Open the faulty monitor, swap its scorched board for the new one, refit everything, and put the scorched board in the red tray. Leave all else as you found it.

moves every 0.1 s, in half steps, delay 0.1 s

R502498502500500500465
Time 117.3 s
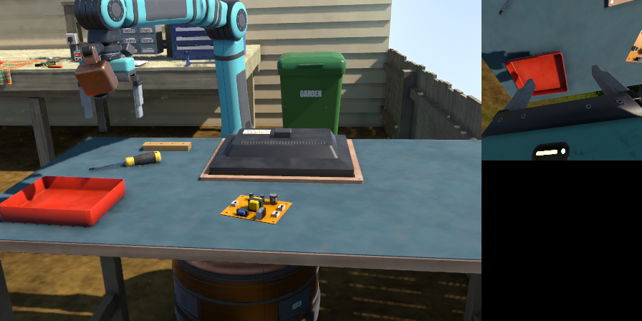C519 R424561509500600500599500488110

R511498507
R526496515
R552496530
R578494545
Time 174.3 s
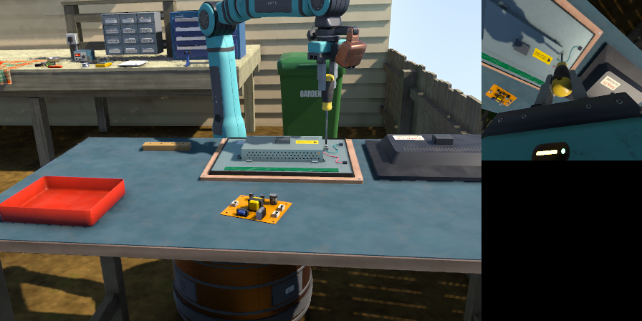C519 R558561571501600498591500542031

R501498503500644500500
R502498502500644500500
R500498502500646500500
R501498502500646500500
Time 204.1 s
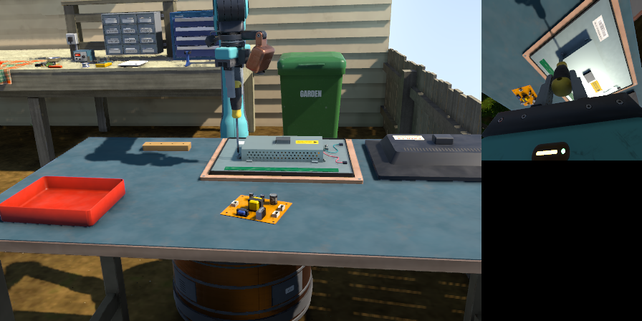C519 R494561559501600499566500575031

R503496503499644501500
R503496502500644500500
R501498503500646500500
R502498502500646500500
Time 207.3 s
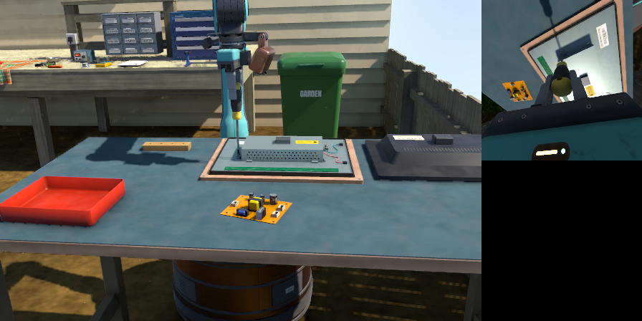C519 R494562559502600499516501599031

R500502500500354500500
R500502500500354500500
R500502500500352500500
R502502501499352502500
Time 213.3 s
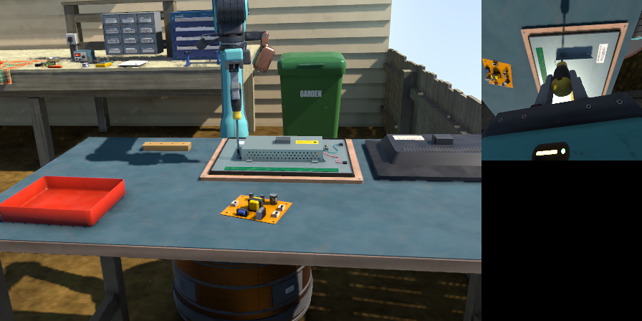C519 R494562558502600500476501597031

R500502500499354502500
R500502500500354500500
R501502501500362503500
R501502502500398503500
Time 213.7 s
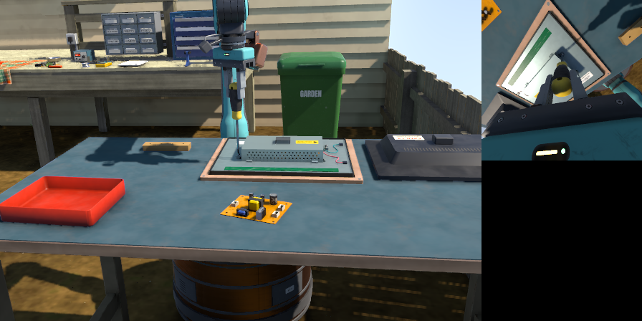C519 R494562558502600501414501551031

R501502502499440503500
hold
hold
hold
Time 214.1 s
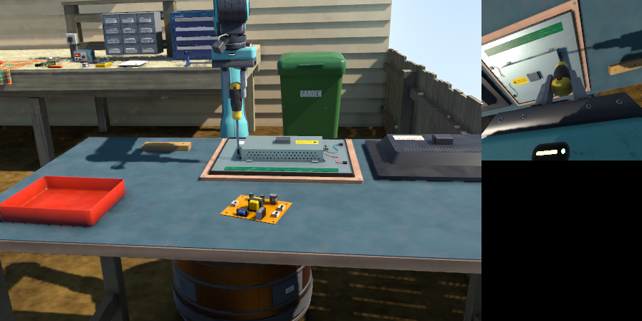C519 R494562558501600501402501519031

hold
R498494502500508502500
R498488502500522502500
R498486502500558502500
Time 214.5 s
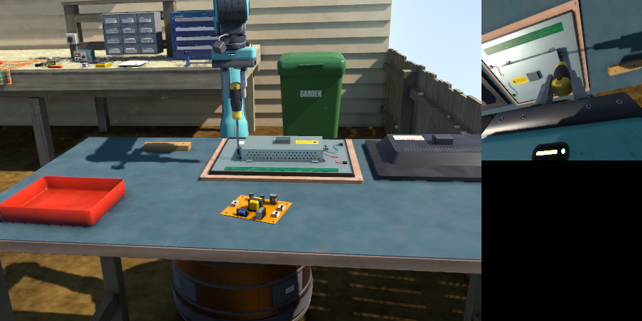C519 R494562558501600502402501522031

R498488502498596502500
R499492502498626501500
R499496503497640499500
R498498504499644498500
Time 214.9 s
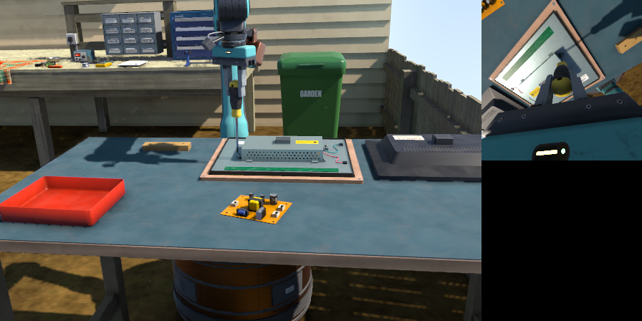C519 R494561558501600501431500572031

R499498504499644499500
R500498504500644500500
R500498504500646500500
R501498504500646500500
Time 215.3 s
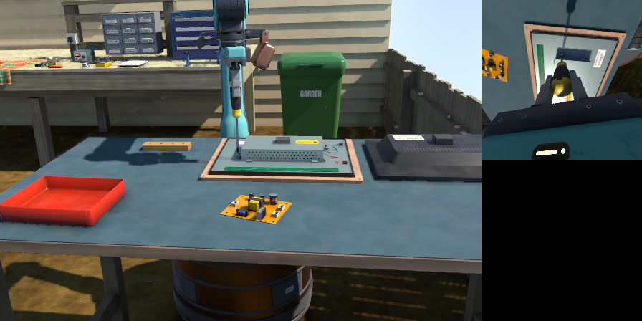C519 R493561559501600500503500600031

R500498504498646500500
R501498504498646500500
R502498504497646499500
R502498503499646498500
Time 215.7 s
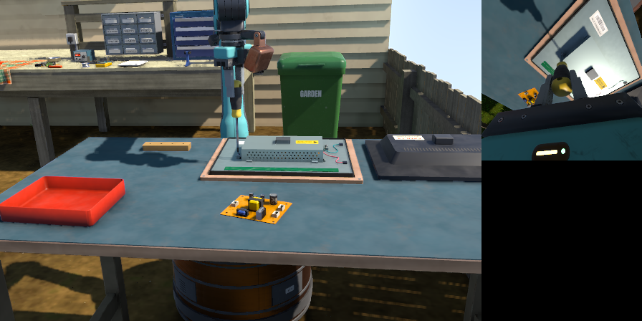C519 R494561559500600499574501567031

R503498503499646499500
R501498503500646500500
R501498503500638500500
R502504502500594500500
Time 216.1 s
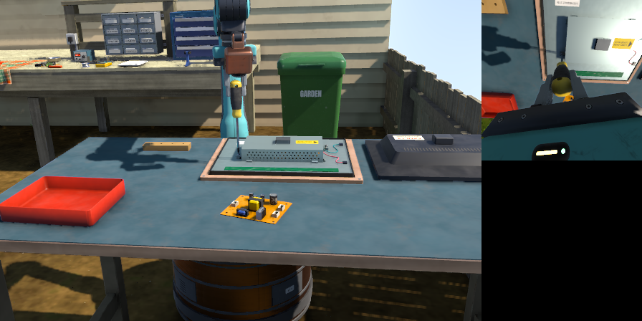C519 R494561559500600498600500494031

R500508502500538502500
R500510502500466502500
R499506502500412500500
R498502502500376500500
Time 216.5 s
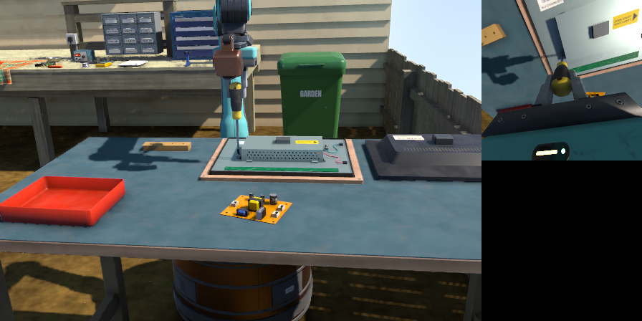C519 R494562559499600499600501493031

R498502502500362500500
R498502502500356500500
R497502501500354500500
R497502501500352500500
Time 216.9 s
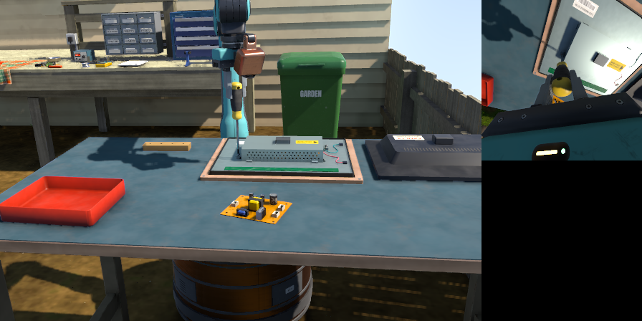C519 R494562559501600498577501564031

R498502499500352500500
R499502498500352500500
R500502500501352502500
R500502500501352502500
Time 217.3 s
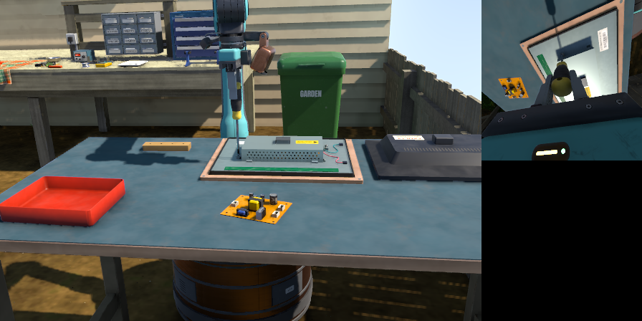C519 R494562559502600499507501600031

R500502500500352502500
R500502500500352500500
R500502500500352500500
R500502500500352500500
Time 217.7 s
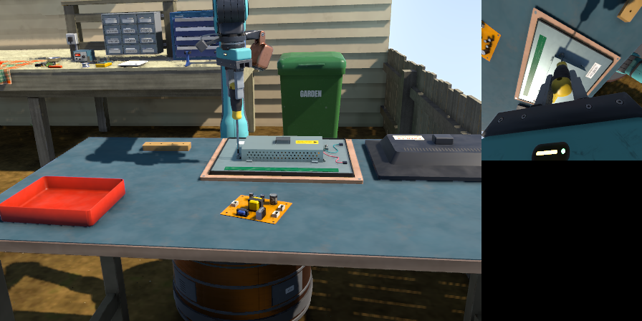C519 R494562558502600500433501575031

R501500501501358501500
R501500502501396502500
hold
hold
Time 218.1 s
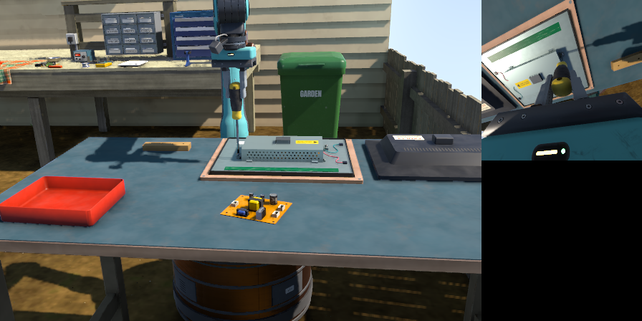C519 R494562558501600501402501522031

hold
hold
hold
R500484502500498500500
R498464502
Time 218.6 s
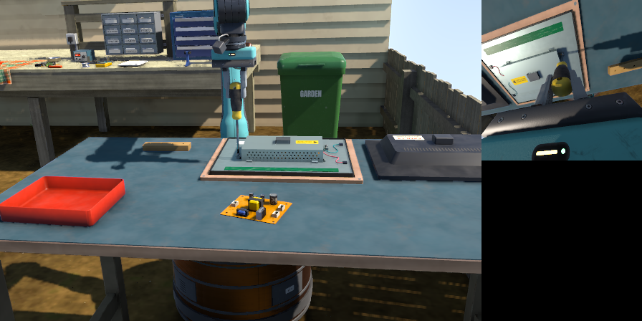C519 R494562558501600501402501519031

R488430502498502500500
R472410501498508500500
R429426499500520500500
R385458496500534500500
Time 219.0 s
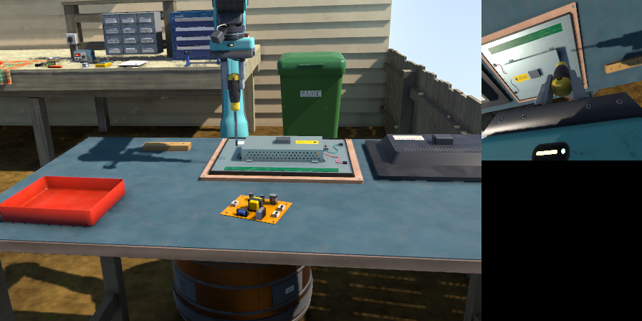C519 R492552558501600501402501521031

R349490495500544502500
R334508494499548502500
R329518495499550503500
R326524495499550503500
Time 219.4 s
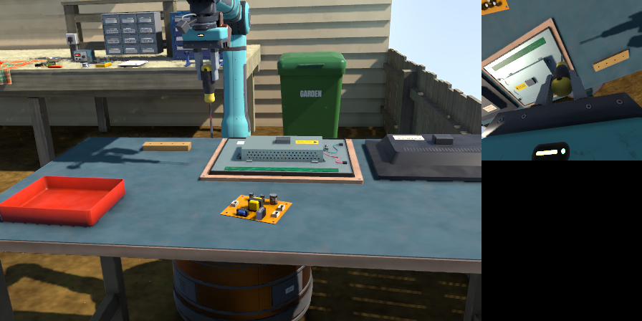C519 R469550557502600501409501542031

R326524496499550503500
R326524496499550503500
R325524496499552503500
R325524495500552503500
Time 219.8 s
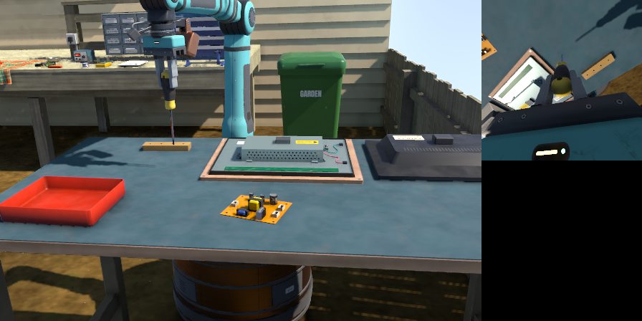C519 R442554556501600500424501565031

R326524496501552501500
R327524496501550501500
R325524496500550503500
R333526496499550504500
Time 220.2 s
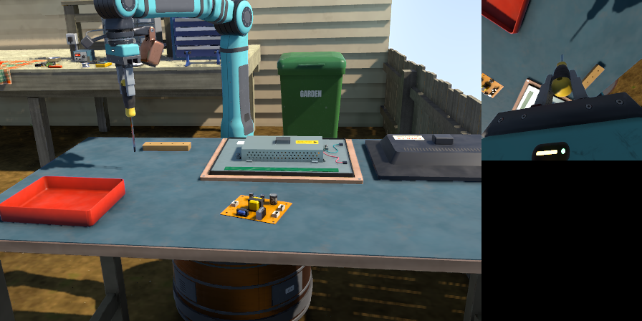C519 R415557554501600500445501583031

R362530502496546514500
R408536508490538527500
R473540516484524541500
R529542524480512552500
